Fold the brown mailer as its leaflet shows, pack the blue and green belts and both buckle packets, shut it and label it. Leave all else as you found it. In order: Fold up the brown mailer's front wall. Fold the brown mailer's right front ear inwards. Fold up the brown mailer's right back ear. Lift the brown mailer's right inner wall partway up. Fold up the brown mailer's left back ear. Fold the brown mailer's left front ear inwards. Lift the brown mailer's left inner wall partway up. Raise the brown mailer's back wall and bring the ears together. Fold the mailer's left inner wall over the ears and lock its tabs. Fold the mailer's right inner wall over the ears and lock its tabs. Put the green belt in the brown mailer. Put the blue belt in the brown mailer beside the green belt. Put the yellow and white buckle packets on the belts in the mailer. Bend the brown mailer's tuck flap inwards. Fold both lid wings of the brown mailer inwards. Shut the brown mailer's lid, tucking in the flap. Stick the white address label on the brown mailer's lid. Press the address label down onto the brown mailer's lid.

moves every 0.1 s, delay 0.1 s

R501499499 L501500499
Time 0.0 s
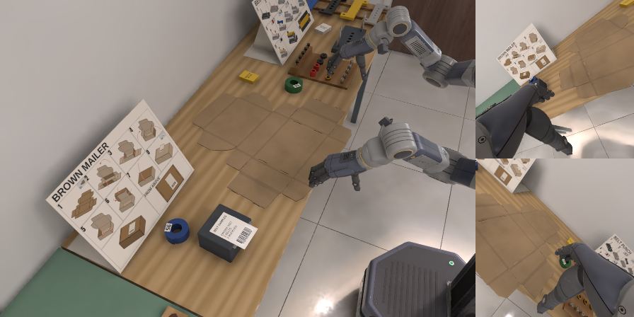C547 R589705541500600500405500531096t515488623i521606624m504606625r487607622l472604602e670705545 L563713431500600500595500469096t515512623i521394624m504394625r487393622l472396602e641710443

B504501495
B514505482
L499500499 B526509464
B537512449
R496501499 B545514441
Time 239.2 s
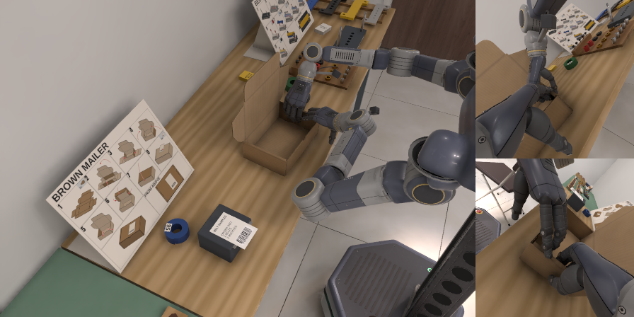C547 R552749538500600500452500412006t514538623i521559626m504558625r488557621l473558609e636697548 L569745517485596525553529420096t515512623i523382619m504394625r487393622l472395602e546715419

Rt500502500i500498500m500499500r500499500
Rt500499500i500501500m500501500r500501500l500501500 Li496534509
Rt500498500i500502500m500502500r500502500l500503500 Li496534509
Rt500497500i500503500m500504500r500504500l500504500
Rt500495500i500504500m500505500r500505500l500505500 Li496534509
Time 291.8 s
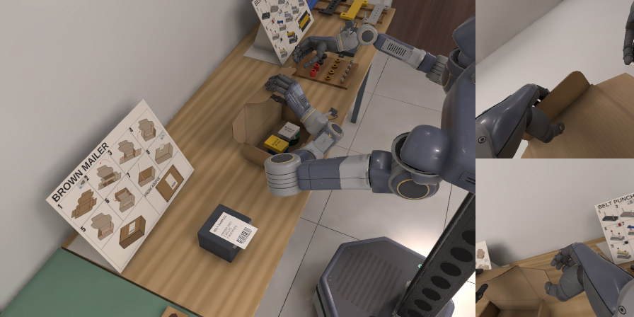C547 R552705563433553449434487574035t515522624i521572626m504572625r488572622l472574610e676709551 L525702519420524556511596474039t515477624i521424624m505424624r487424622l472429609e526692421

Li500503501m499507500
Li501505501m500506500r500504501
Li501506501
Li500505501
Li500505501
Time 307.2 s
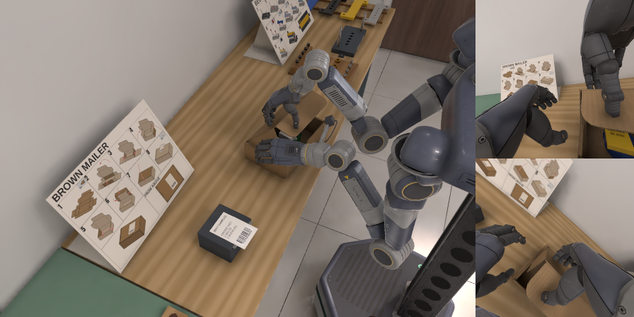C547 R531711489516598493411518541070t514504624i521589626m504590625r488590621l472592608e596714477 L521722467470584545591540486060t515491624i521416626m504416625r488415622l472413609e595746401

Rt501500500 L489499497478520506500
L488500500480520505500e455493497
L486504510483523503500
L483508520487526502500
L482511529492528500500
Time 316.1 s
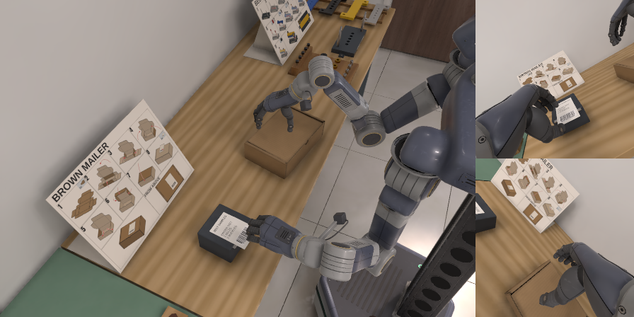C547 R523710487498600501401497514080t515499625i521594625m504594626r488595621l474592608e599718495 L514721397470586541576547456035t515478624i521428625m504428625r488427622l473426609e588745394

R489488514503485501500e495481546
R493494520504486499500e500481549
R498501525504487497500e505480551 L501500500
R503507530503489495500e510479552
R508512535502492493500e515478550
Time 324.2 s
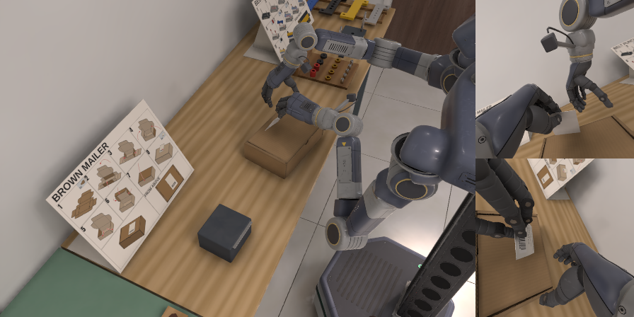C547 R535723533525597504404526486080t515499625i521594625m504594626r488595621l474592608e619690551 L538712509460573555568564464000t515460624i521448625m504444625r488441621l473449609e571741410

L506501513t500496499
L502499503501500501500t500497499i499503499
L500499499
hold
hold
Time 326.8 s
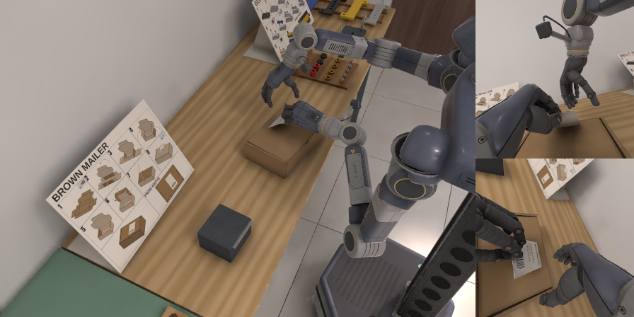C547 R536723533525597504404526486080t515499625i521594625m504594626r488595621l474592608e619690551 L543722509462567563575563479000t515460624i521448625m504445625r488441621l473450609e588745402

R500500498 L509518493499500499500
R500504490500502500500 L507518495498500498500
R500509480500504500500 L504515496498500498500
R500513473500505500500 L502511497499500498500
R500515470500505500500 L501507498499500498500
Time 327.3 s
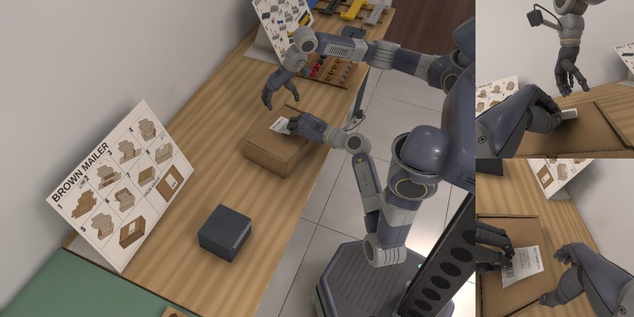C547 R535726527526597502404526490080t515499625i521594625m504594626r488595621l474592608e618693549 L547731506464570561577560477000t515460624i521448625m504445625r488441621l473450609e598746398

R500517478500504500500 L500503499
R501518489
R501516495 Lt500498499i500502499
R501513498e501503500 Lt500497499
R502511499e500501500
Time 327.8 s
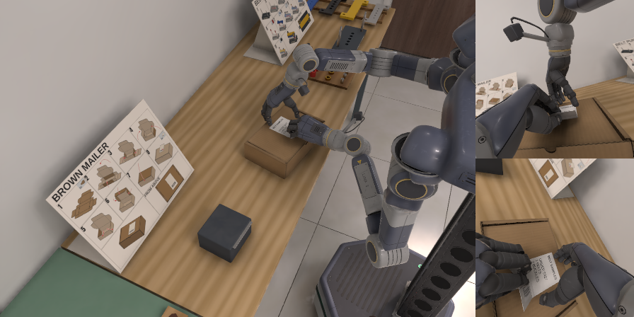C547 R535733519524597501403524495079t515499625i521593625m503592625r488595621l474592608e618697548 L547732506465571561578558476000t515460624i521449625m504445625r488441621l473450609e598746398

Li500502500
Rm501504500
Li500503499
Ri500503501m501506501
hold
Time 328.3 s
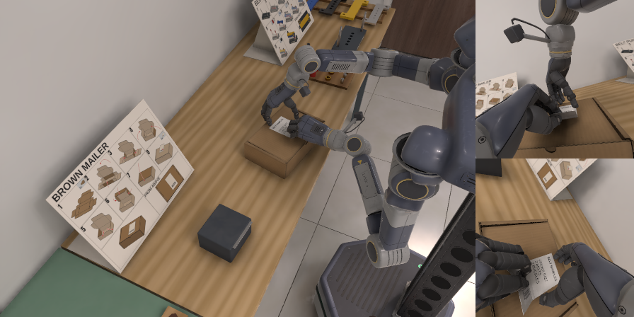C547 R534734519522597501403522495078t515499625i521592625m504592625r488595621l474592608e619697548 L547732506465571561578558476000t515460624i521449625m504445625r488441621l473450609e598746398

R503506499i500504500m501506501
R502498500i500505499m501506500
R508495500
R520496500i500501500l499504499
R523499500i500498500m500499500
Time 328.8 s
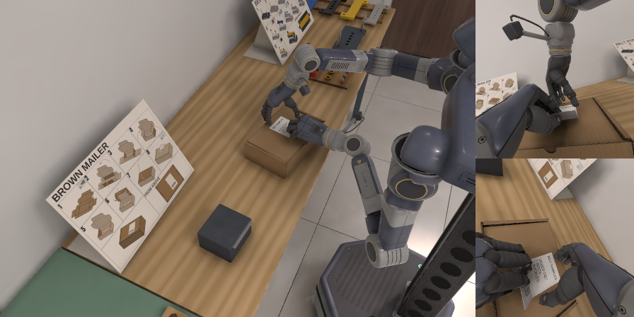C547 R537733519525597501403525495083t515499625i521597625m505598625r488595621l474592608e621697549 L546733506465571561578558476000t516460624i521448625m504445625r488441621l473450609e598746398

R513505500m499497500
R503507500
Rm499498501
Rm500498501
hold
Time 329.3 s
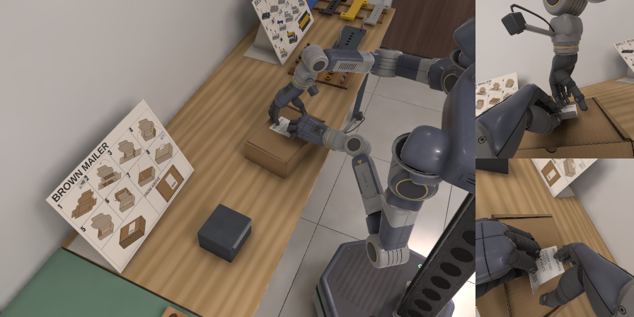C547 R541733519524597501403524494080t515499625i521593625m504595625r488595621l473596607e623699550 L547732506465571561578558476000t515460624i521449625m504445625r488441621l473450609e598746398

hold
Lt500498500i500501500
R502504500m499499501 Lt501500500i500501500m500501500
Ri501502500 Lt500502500i500499500m500498500r500498500l500498500
Lt500503500i500497500m500497500r500497500l500497500
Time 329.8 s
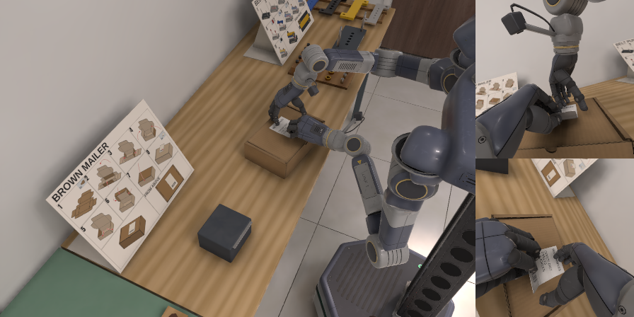C547 R541733519524597501403524494080t515499625i521593625m504595625r488595621l473596607e623699550 L547732506465571561578558476000t515460624i521448626m504445625r488441621l473450609e598746398

Lt500504500i500495500m500495500r500495500l500495500
Lt500509500i500489500m500492500r500492500l499489500
Lt500520500i500482500m500485500r500487500l499482500
Rm499498502 Lt501529499i500478500m500481500r500481501l499479501
Lt502529499r500487500l500484500
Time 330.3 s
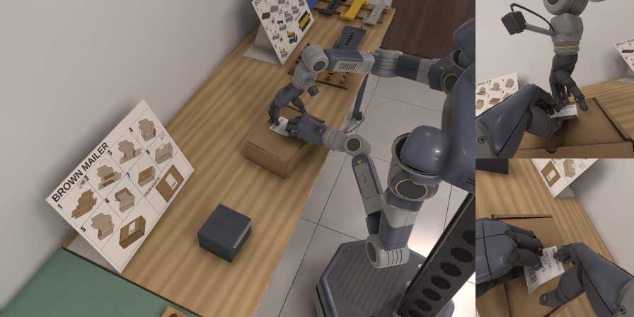C547 R541733519524597501403524494080t515499625i521594626m504595625r488595621l473596607e623699550 L547732506465571561578558476018t514469624i521437625m504435625r488432621l472438609e598746398

Lt502522498i500491500r500495500l501488499
Ri499502500m500503501 Lt501514498
Rm500505500 Lt500510499r500501500l500496500
Rm500506500 Lt499506500
Ri499501499 Lt499503500
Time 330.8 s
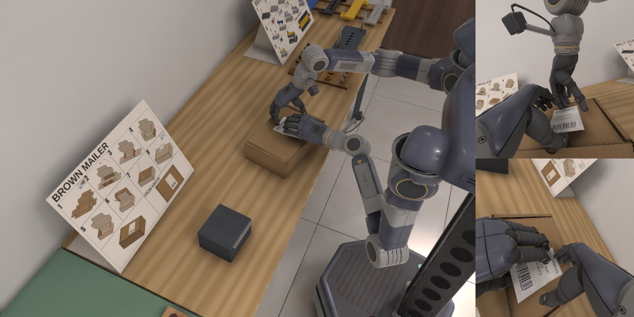C547 R542733519524597501403524494079t515499625i521595626m503591626r488595621l473596607e623699550 L547732506465571561578559476058t517494622i521421625m504421625r488420621l473418609e598746398

Rm501505499 Lt498502500
Rm501505499 Lt498501500
Ri499500500m501506500 Lt498500501
Lt498498500
Rm500505500 Lt498497500
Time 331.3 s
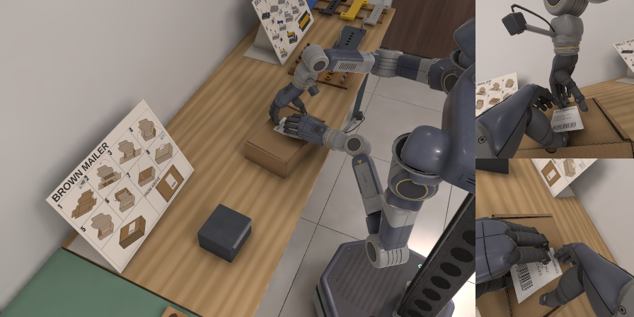C547 R542733519524597501403524494080t515499625i521595625m504593625r488595621l473596607e623699550 L547732506465571561578558476056t516492623i521421625m504421625r488420621l472418609e598746398

Ri500499501 Lt498496500
Rm500505500 Lt498495500
Rm500505500 Lt497495500
Ri499499500 Lt497495500
Lt497495500
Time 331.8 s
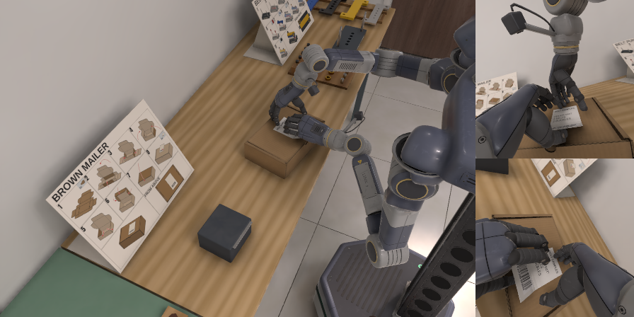C547 R542733519524597501403524494081t515499625i521595626m504595625r488595621l473596607e623699550 L547732506465571561578558476052t516488623i521421625m504421625r488420621l472418609e598746398

hold
Ri499498500 Lt497497500
Rm500503501 L504498497t500500501
L511496492t501502501
L511493485498501500500
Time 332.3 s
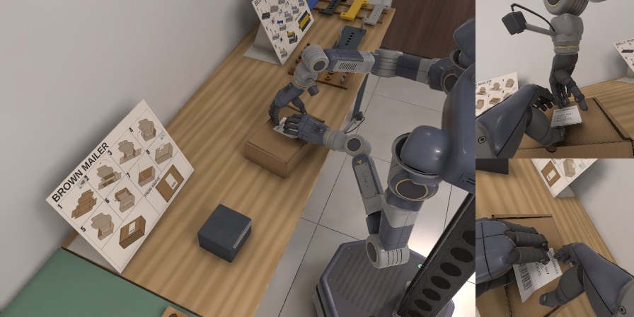C547 R541733519524597501403524494080t515499625i521594625m504595625r488595621l473596607e623699550 L548732505465571561578558476048t514484624i521421625m504421625r488420621l472418609e601745397

Ri500499500 L504489478495503499500
L492485472490505498500
Ri501500500 L479481466486507497500
Ri500501500 L472479464484509497500
Ri500501500m500502501 L472479464484511497500
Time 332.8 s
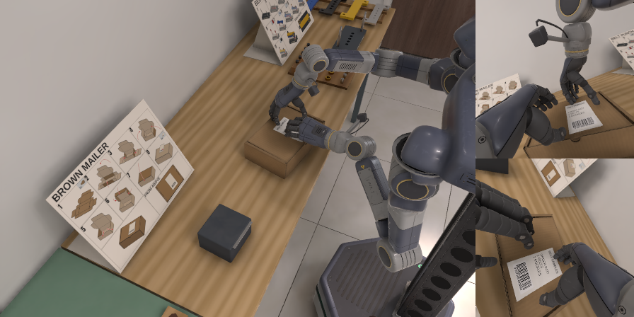C547 R542733519524597501403524494080t515499625i521593625m504595625r488595621l473596607e623699550 L546726492471580552577552463050t515485624i521421625m504421625r488420621l472418610e604745396

R501501499500503498500 L473479464483511497500
R501496498500508498500i500501500 L473479465483511497500
R505494493500511498500 L474480465483511497500e424481504
R513496486500511499500m500499500 L475480465484511497500
R516501485500508500500m500498499e504503501 L479482469486509497500
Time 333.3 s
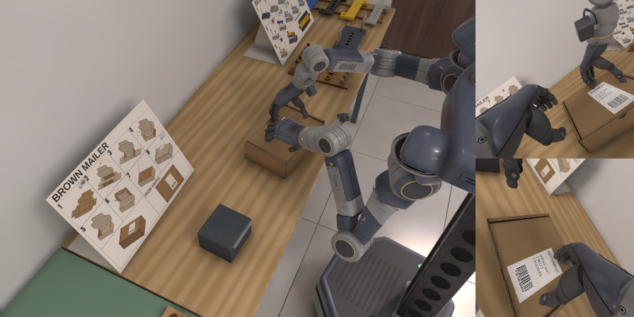C547 R543732517526597498404526506082t515499625i521594625m504597626r488595621l473596607e623699549 L528714470485595527567530432050t515485624i521421625m504421625r488420621l472418610e564739403

R509507492500504500500 L485486476489507498500
R503508498 L490491486493504499500
R501505500 L496496495
R501501500m500500501 L500500499499500500500
R501496500
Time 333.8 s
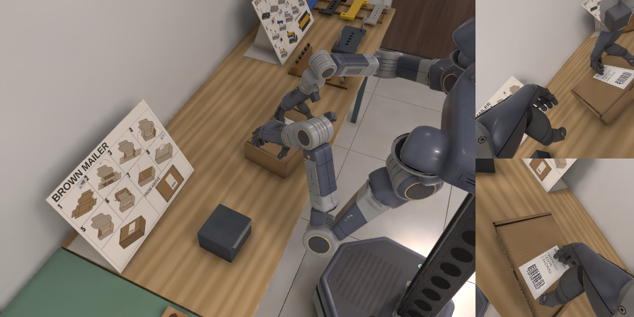C547 R546733514524597497404525512080t515499625i521594625m504594625r488595621l473596607e624700550 L522709460489598514561518423050t515485624i521421625m504421625r488420621l472418610e553732402

R505494496500503499500
R513495488500507499500 L501499500
R515501487500507500500
R508508492500504500500
R502509498
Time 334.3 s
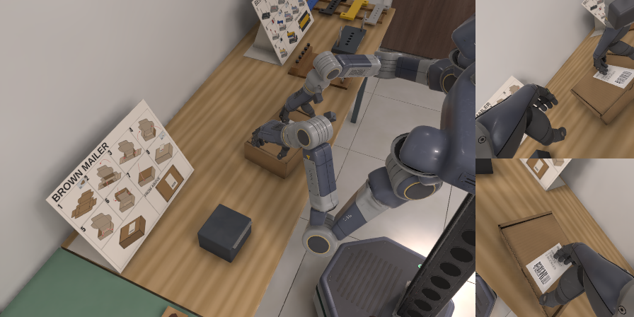C547 R550733510525597495405526520080t515499625i521594625m504594626r488595621l473596607e624702549 L522709460489598514561518423050t515485624i521421625m504421625r488420621l472418610e553732402

hold
R502501500m500502500
R502495500
R505493496500502499500m500502500
R512495488500507500500e498498500
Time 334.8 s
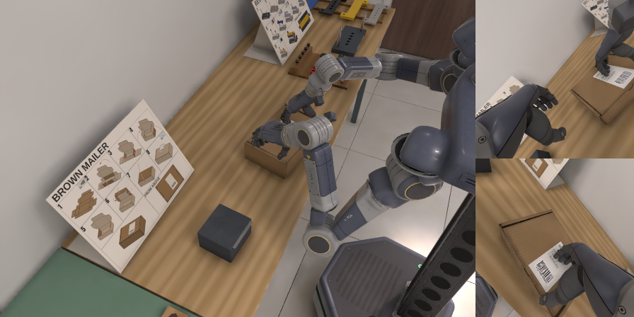C547 R550733510525597495406526521080t515499625i521594625m504595625r488595621l473596607e624702549 L522709460489598514561518423050t515485624i521421625m504421625r488420621l472418610e553732402

R514502486500508500500m500499500
R508508493m500499500
R503509498
R501505500
R501501500m500501500
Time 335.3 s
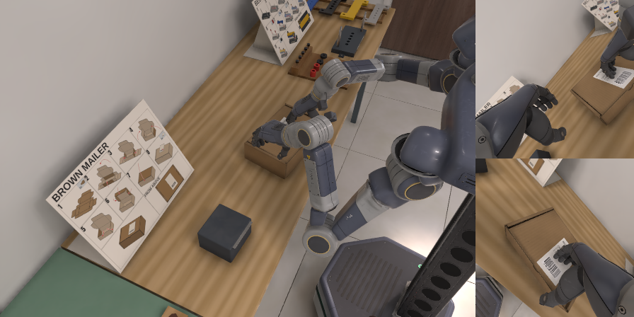C547 R554734505523597493407525528080t515499625i521594625m504593625r488595621l473596607e625703549 L522709460489598514561518423050t515485624i521421625m504421625r488420621l472418610e553732402

R501495500
R505492496500502499500
R513494488500507499500
R515502486500508499500
R509509492500504500500
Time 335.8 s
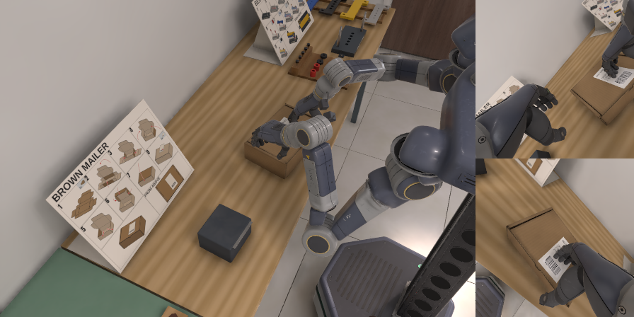C547 R558732502524597491410526534080t515499625i521594625m504594625r488595621l473596607e623704548 L522709460489598514561518423050t515485624i521421625m504421625r488420621l472418610e553732402

R502510498
hold
R501497501e499494502
R502484501
R505472509500500501500
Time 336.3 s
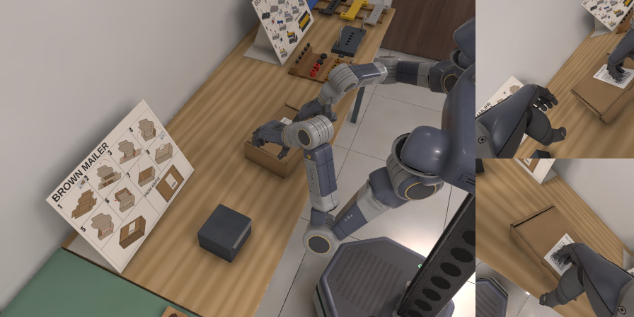C547 R559733501524597491410525536080t515499625i521594625m504594625r488595621l473596607e623703548 L522709460489598514561518423050t515485624i521421625m504421625r488420621l472418610e553732402

R511468523502498505500
R517472537503497508500
R520477544503497509500e544498519
R520480545503496509500e548500516
R520481545503496509500e549503510
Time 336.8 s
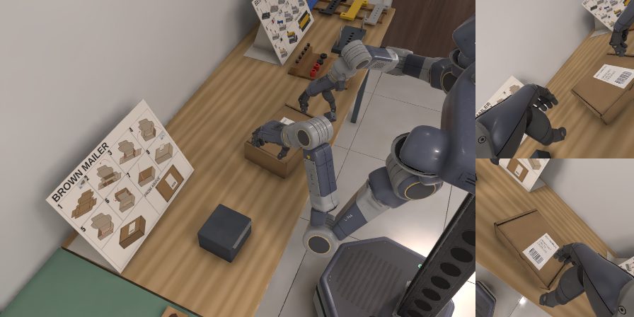C547 R565718519512599496406513533080t515499625i521594625m504594625r488595621l473596607e641700556 L522709460489598514561518423050t515485624i521421625m504421625r488420621l472418610e553732402

R517484539503497508500
R514487530503498506500
R509492519502499504500
R504497507
R501499501
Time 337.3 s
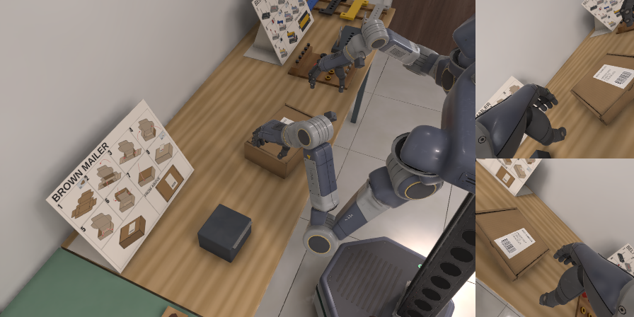C547 R572711536500600500404500529080t515499625i521594625m504594625r488595621l473596607e657703557 L522709460489598514561518423050t515485624i521421625m504421625r488420621l472418610e553732402

R500499499
hold
hold
hold
L502499500
hold
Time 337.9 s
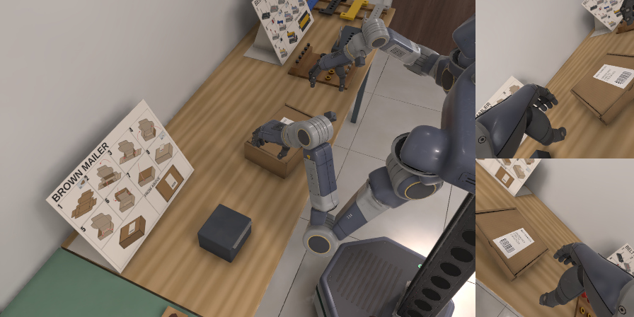C547 R572711535500600500404500529080t515499625i521594625m504594625r488595621l473596607e656702557 L522709460489598514561518423050t515485624i521421625m504421625r488420621l472418610e553732402

hold
hold
R492505493499497498500 L498505508496505498500
R482510486499495495500 L496511517493511497500
R474514481499493493500 L493517527489516496500
R469517477499491491500e462490498 L491521533486520495500
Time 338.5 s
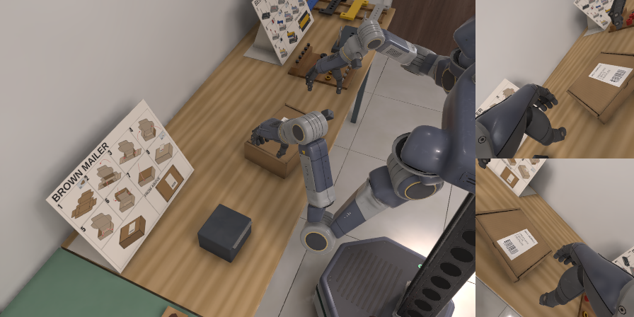C547 R567714532505600499403505524080t515499625i521594625m504594625r488595621l473596607e647701557 L521712465493600507553510415050t515485624i521421625m504421625r488420621l472418610e549729405

R466519474499490491500e458489495 L491523537485523494500
R466519474499490491500 L491524539485523494500
R471519477499492492500 L492524536486521495500
R477519481499493494500 L494524530488518496500
R485519487499495496500 L498523519493512497500
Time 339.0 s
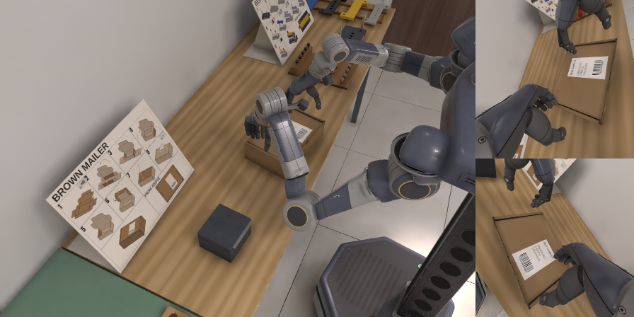C547 R550725519523597499403523507080t515499625i521594625m504594625r488595621l473596607e626697552 L516726484502598479514479403050t515485624i521421625m504421625r488420621l472418610e539717417

R492518492499498498500 L500522508497505499500
R497516496 L501519501
R500513499 L501516499
R499507500 L500509499
R496503501
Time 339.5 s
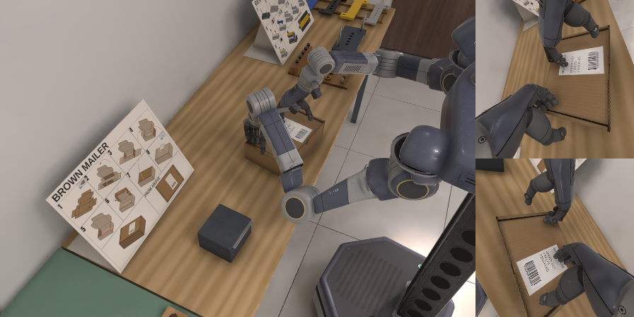C547 R546733516525597499403525503080t515499625i521594625m504594625r488595621l473596607e625700550 L516735488501597475506475403049t515485624i521423625m504421625r488420621l472418610e541719417

R494503502 Li500497500
R493503503500500499500
R494503502i500505500e495495500 Li500496501m500499501
R495503502m500503501
R497503501i500508499m500504501 Li500495501m500498501
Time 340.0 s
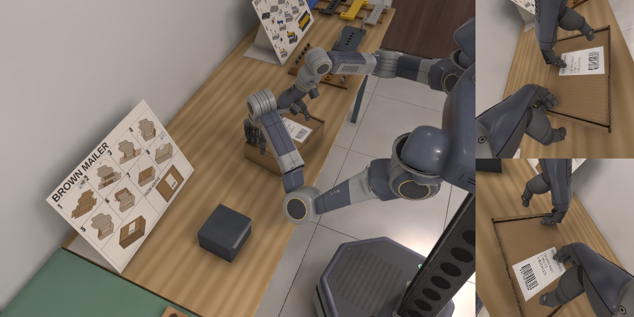C547 R543733517525597499403525503076t515499625i521589626m504592625r488595621l473596607e623699550 L516735488501597476506476403048t515485624i521423625m504422625r488420621l472418610e541720417

R498503501i500509499
Ri500510498m500505500 Li499494501
Ri500509498m500506500
R500502500i500509498 L501503498t500504500i499490501m501494501r500496500l500497500
R503494498500502499500i500508499m500506501 L500491498t500512500i500479499m501484500r500488500l500490499
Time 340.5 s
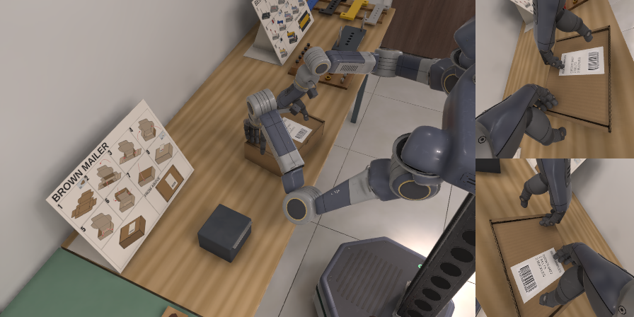C547 R542733517525597499403525503080t515499625i521594625m504593625r488595621l473596607e623699550 L516735488501597476506476403049t515486624i521422625m504421625r488420621l472418610e541720417

R508486493500504499500 L500477495499499500500t500515500i500474498m501479500r500485500l500488497
R520487483500510499500i500498501m500501500 L502464479503492501500i500486498m500488499r500489500
R533493473500517499500i500494501m500497500 L505460459506484503500i501500500m499498500l500496498e498502476
R538498469501519500500i500494501 L505466443509478504500i500506501e499505455
R534501471501518500500m500497499 L505474435510475504500i500505501e502504440
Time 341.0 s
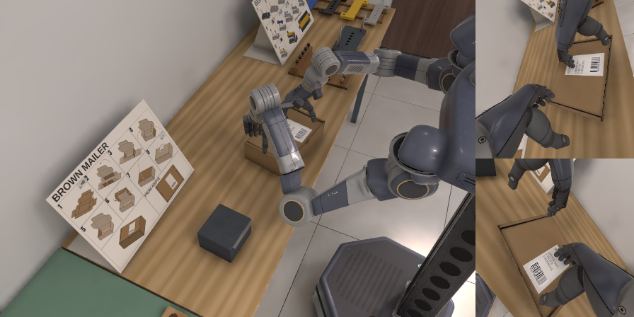C547 R550730510526597495405526518084t515499625i521598625m504597626r488595621l473596607e624699550 L516722479502598480518480404084t514500624i521400624m504403625r487405622l473408608e539718413

R525506478500514499500 L504478435510474503500m500501500e506499435
R516510486500509499500i500499500 L505480441509476502500e509494436
R509513494 L505485454507481502500i500501500e510491447
R503512499500501500500 L504489467504487502500e509491460
R501508501 L502494483502493501500e505493479
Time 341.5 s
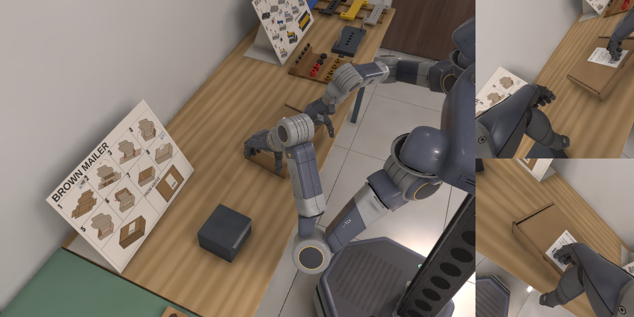C547 R562733500524597490411526539080t515499625i521594625m504594625r488595621l473596607e625705548 L518710448500600498559498419081t514501624i521405625m504405625r487405622l473408608e542718380

R502502500 L501498495
R502490501i500502500m500500501
R502475505e495484507
R509467518501498503500e510471519
R517468534502496507500e534478526
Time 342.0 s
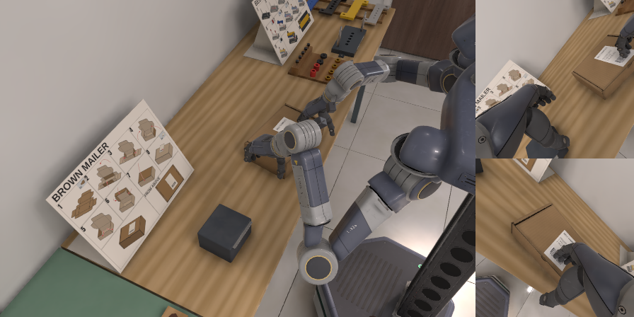C547 R563727502523597490411525539081t515499625i521595625m504594626r488595621l473596607e626698552 L518709444500600500564500423081t514501624i521406625m504405625r487405622l473408608e544716375

R523473544503495508500e547490522
R524476547503494509500i500499500e554500516
R523478547503494509500e556504510
R521479545503495509500e553505504
R518483537503496507500
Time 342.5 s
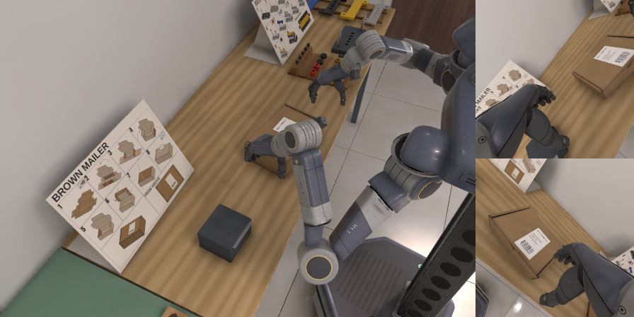C547 R574713526507600498405507530080t515499625i521594625m504594626r488595621l473596607e655697559 L518709444500600500564500423081t514501624i521406625m504405625r487405622l473408608e544716375

R513487527502497505500
R507493514
hold
hold
hold
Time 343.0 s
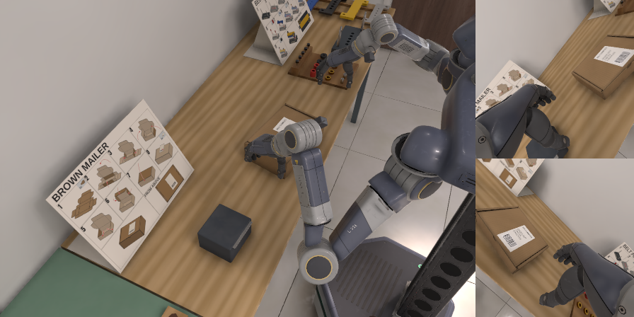C547 R578709536500600500404500527080t515499625i521594625m504594626r488595621l473596607e663699558 L518709444500600500564500423081t514501624i521406625m504405625r487405622l473408608e544716375

hold
hold
hold
hold
hold
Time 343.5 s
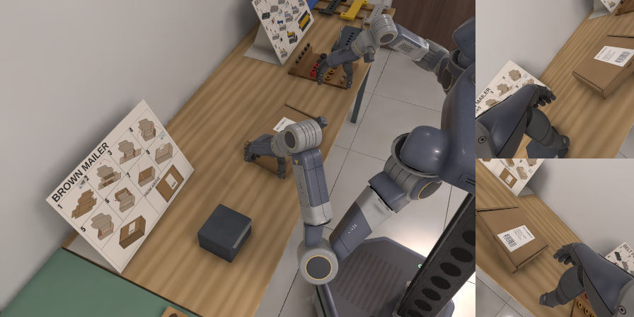C547 R578709536501600500404501527080t515499625i521594625m504594626r488595621l473596607e663699559 L518709444500600500564500423081t514501624i521406625m504405625r487405622l473408608e544716375

hold
hold
hold
hold
hold
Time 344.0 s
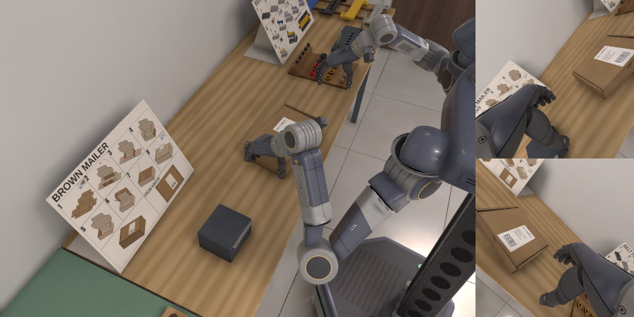C547 R578709536501600500404501527080t515499625i521594625m504594626r488595621l473596607e663699559 L518709444500600500564500423081t514501624i521406625m504405625r487405622l473408608e544716375

done
